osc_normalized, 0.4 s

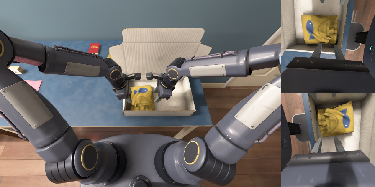R 368 -83 132, 0 26 -96, 100 1 0, 42. L 367 56 131, 0 -26 -97, -100 -1 0, 42. Base. Head 0 60. Camera 39 0 737, 49 0 -87, 0 -100 0

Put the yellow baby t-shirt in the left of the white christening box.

[0.027, 0.032, -0.070, -0.014, -0.012, 0.000, 0.23, 0.007, -0.022, -0.068, 0.004, -0.007, -0.001, 0.23, 0.000, 0.000, 0.000, 0.000, 0.000]
